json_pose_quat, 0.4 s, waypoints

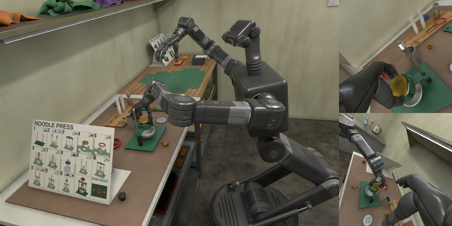R 439 -239 385, 22 19 -96, 71 64 29, 96, tips 15 -12 123, 21 106 124, 4 106 125, -13 107 122, -28 104 102. L 593 -55 131, 0 0 -100, -96 27 0, 53, tips 14 -11 124, 24 -79 125, 6 -78 125, -10 -43 56, -22 -42 51. Base. Camera 352 997 736, 8 -87 -48, -99 -4 -10
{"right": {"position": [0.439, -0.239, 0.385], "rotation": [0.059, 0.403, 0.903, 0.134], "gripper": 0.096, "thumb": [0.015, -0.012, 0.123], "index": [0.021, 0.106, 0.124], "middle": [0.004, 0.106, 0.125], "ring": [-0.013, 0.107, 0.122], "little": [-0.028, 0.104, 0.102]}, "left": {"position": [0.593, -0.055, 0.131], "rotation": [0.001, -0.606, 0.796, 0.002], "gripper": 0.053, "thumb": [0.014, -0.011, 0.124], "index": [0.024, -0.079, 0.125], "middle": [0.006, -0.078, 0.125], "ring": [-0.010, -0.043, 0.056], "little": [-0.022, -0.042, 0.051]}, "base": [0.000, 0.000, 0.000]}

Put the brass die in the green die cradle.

{"right": {"rotation": [0.059, 0.403, 0.903, 0.137]}, "left": {"position": [0.594, -0.053, 0.121], "gripper": 0.038, "thumb": [0.015, -0.025, 0.123], "index": [0.023, -0.073, 0.125], "middle": [0.006, -0.073, 0.124], "little": [-0.021, -0.041, 0.052]}}
